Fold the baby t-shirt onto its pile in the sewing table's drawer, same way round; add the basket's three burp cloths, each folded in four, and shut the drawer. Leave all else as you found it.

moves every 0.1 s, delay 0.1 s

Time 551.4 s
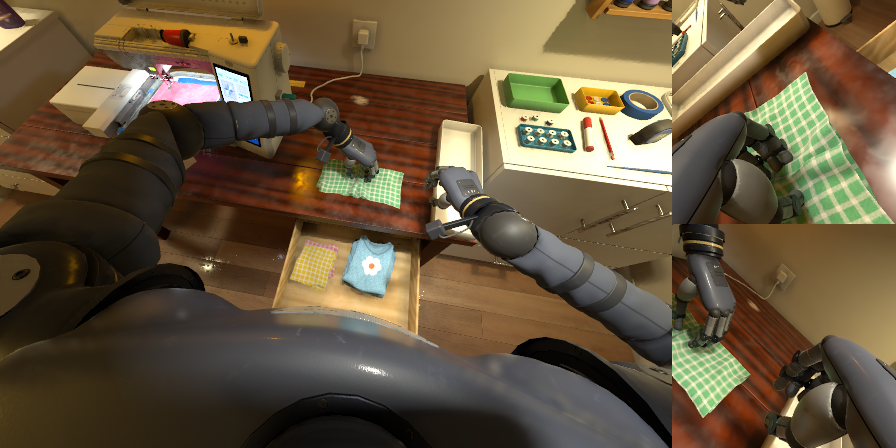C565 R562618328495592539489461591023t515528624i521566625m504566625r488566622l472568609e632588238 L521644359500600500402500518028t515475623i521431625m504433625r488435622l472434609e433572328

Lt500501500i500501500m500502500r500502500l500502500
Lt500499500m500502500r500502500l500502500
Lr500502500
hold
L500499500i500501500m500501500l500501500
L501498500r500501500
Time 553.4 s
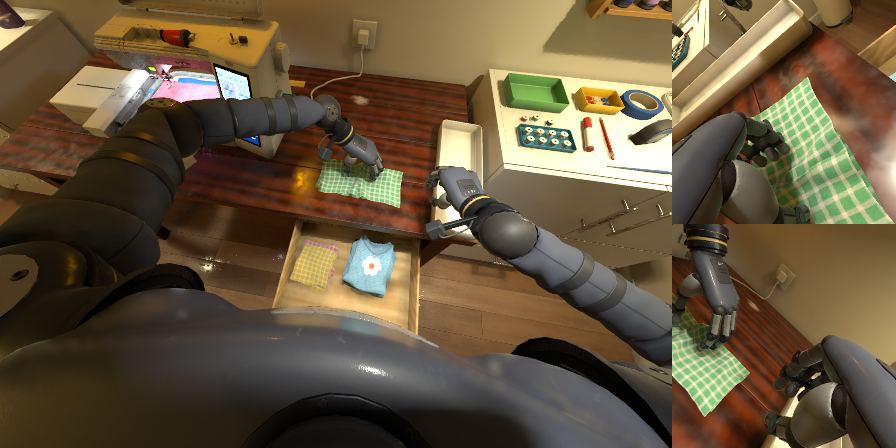C565 R562618328495592539489461591023t515528624i521566625m504566625r488566622l472568609e632588238 L522643359500600500402500518055t515488624i521418625m504418625r488417622l472415609e434571328

L501505500500501499500
L500504500
L500503499
L500502499
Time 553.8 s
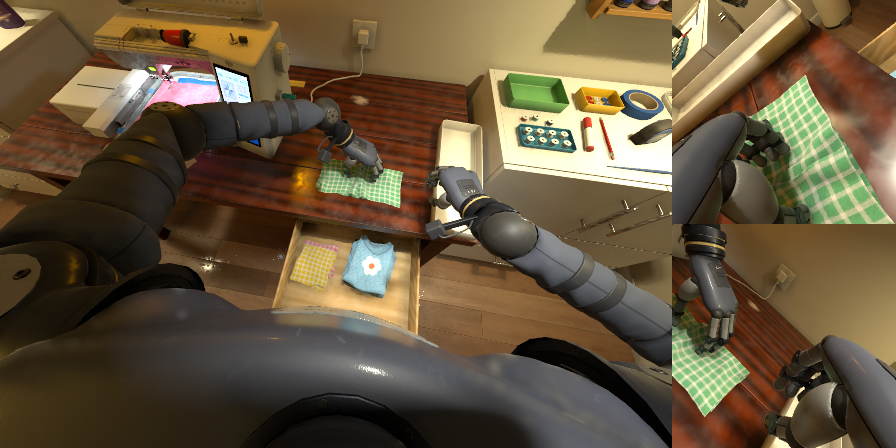C565 R562618328495592539489461591023t515528624i521566625m504566625r488566622l472568609e632588238 L522644359501600500402501519055t515488624i521418625m504418625r488417622l472415609e434573328

hold
L500502500
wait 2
Lt500495500i500504500m500504500r500504500l500505500
Lt500487500i500512500m500512500r500512500l500513500
Li500512500r500512500l500513500
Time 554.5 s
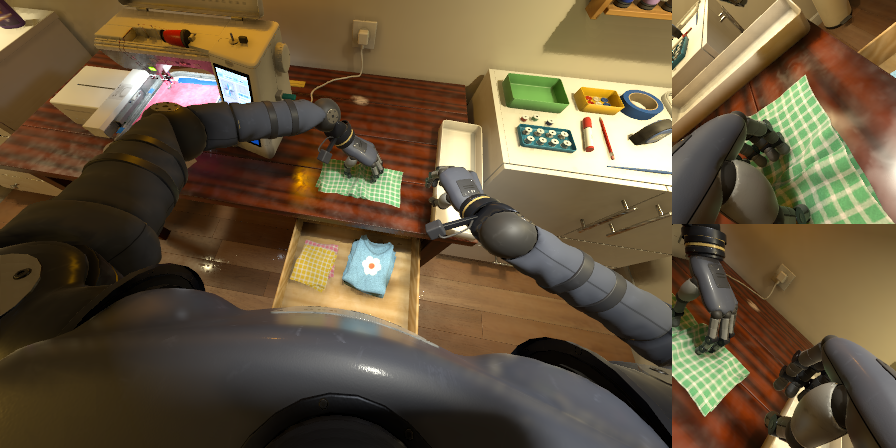C565 R562618328495592539489461591023t515528624i521566625m504566625r488566622l472568609e632588238 L523645359501600500402501519055t515488624i521419625m504418625r488418622l472417609e434573328

Lt500489500i500512500m500512500r500512500l500512500
Lt500490500i500505500m500505500r500506500l500505500
Li500506500m500505500r500506500l500504500
Lt500497500m500504500
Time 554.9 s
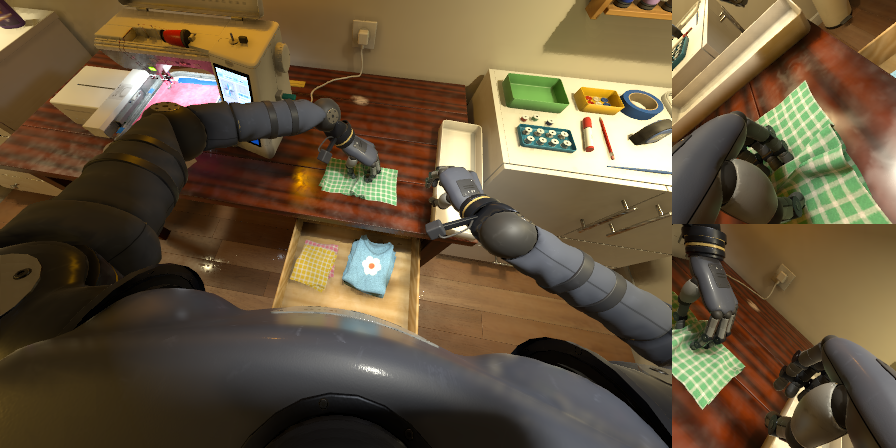C565 R562618328495592539489461591023t515528624i521566625m504566625r488566622l472568609e632588238 L523644359501600500402501519028t515475624i521432626m504433625r488433622l472432609e434573328

Li500502500m500501500r500505500l500504500
Lt501486496i500508498m500504499r500505500l500505500
Lt503474491i499514495m500507497
Lt503475490i499514495l500503500
